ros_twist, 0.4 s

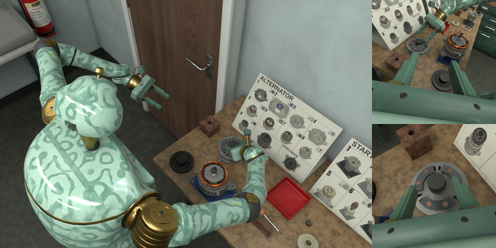R 577 -40 85, 25 72 -65, 94 -33 1, 60. L 411 238 271, 35 -86 -37, -93 -37 -1, 54. Base. Camera -71 -521 1283, 38 47 -80, 76 -65 -3

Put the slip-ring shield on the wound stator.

right_twist: {linear: {x: 0.021, y: 0.044, z: -0.048}, angular: {x: 0.00, y: 0.00, z: 0.00}}
right_gripper: {position: 0.060}
left_twist: {linear: {x: 0.000, y: 0.000, z: 0.000}, angular: {x: 0.00, y: 0.00, z: 0.00}}
left_gripper: {position: 0.054}
cmd_vel: {linear: {x: 0.000, y: 0.000}, angular: {z: 0.000}}
